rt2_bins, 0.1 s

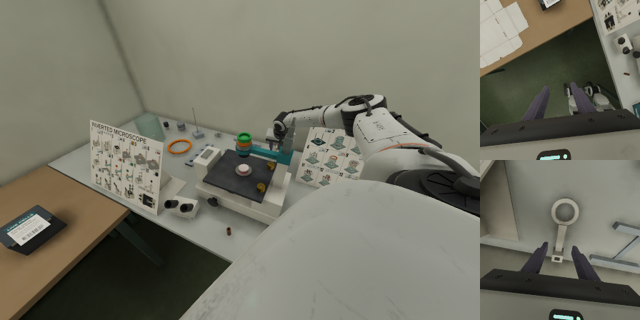R 480 -697 807, 19 -38 -91, 89 45 0, 61. L 414 247 1149, 0 1 -100, 7 -100 -1, 55. Base. Head -44 42. Camera 130 -59 1364, 53 -52 -67, -70 -71 0

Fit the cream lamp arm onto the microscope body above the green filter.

0 128 128 122 128 128 128 185 128 128 128 128 128 128 145 128 128 128 128 128
